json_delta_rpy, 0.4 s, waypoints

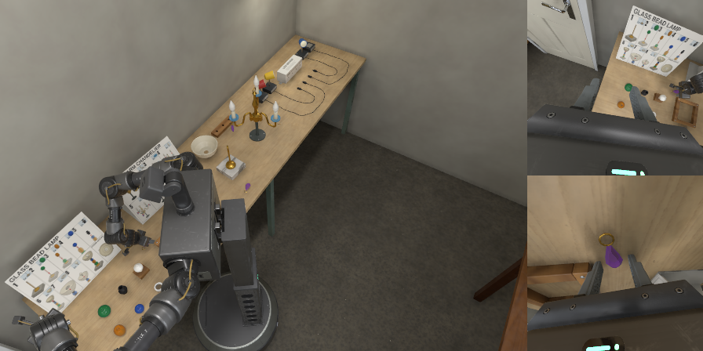R 397 -216 16, -18 -37 -91, 90 -43 0, 46. L 552 320 474, 52 -32 -79, -52 -86 0, 55. Base. Camera -222 700 1752, -2 -59 -80, -100 7 -4

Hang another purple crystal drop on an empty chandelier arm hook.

{"right": {"position": {"x": 0.1, "y": -0.9, "z": -0.2}, "grip": 0.32}, "left": {"position": {"x": 0.0, "y": 0.1, "z": -0.1}}}
